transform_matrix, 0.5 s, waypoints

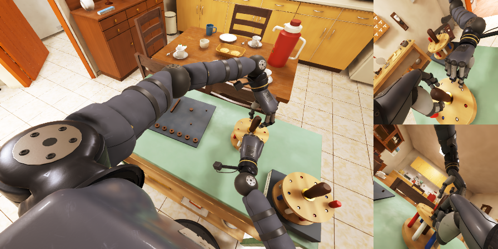R 551 81 93, 70 24 -67, 63 22 74, 0, tips 21 44 80, 17 49 125, 6 44 75, -10 40 66, -23 39 60. L 618 79 158, 0 0 -100, 23 97 0, 37, tips 15 -21 125, 25 -72 126, 6 -72 125, -10 -41 60, -21 -39 55. Base. Head 39 52. Camera 108 47 673, 47 38 -79, 63 -78 0
right matrix: -0.326 0.634 0.701 0.551 0.945 0.220 0.240 0.081 -0.002 0.741 -0.672 0.093; gripper: 0.000; thumb: 0.021 0.044 0.080; index: 0.017 0.049 0.125; middle: 0.006 0.044 0.075; ring: -0.010 0.040 0.066; little: -0.023 0.039 0.060
left matrix: -0.972 0.235 -0.001 0.618 0.235 0.972 0.001 0.079 0.001 0.001 -1.000 0.158; gripper: 0.037; thumb: 0.015 -0.021 0.125; index: 0.025 -0.072 0.126; middle: 0.006 -0.072 0.125; ring: -0.010 -0.041 0.060; little: -0.021 -0.039 0.055
base: 0.000 0.000 0.000
head: 0.678 0.915

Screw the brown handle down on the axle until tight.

right matrix: -0.326 0.634 0.701 0.551 0.945 0.221 0.240 0.082 -0.002 0.741 -0.672 0.093; index: 0.017 0.046 0.124; middle: 0.006 0.043 0.075; ring: -0.010 0.040 0.068; little: -0.022 0.038 0.060
left matrix: -0.939 -0.344 -0.006 0.619 -0.344 0.939 0.005 0.080 0.004 0.007 -1.000 0.158; index: 0.025 -0.073 0.126; ring: -0.010 -0.040 0.066; little: -0.022 -0.039 0.059
